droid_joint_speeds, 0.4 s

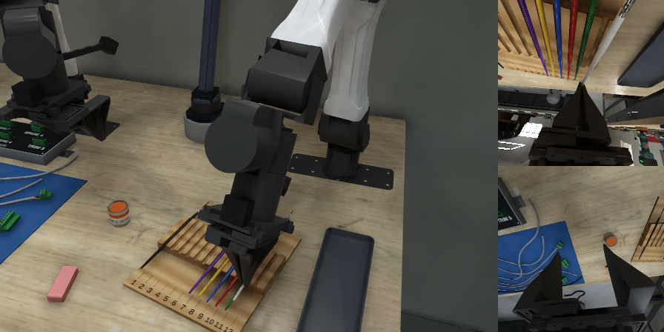R joints 38 10 92 78 90 38, 268 -106 132, 0 0 -100, 1 100 0, 75. L joints 13 4 120 26 91 1, 410 220 51, 49 -10 -86, 21 98 0, 2. Camera 772 332 481, -79 -24 -56, -30 95 1

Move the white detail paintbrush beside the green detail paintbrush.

[0.00, 0.00, 0.00, 0.00, 0.00, 0.00, 0.00, -0.05, 0.04, 0.07, -0.13, -0.02, -0.04, 1.00]
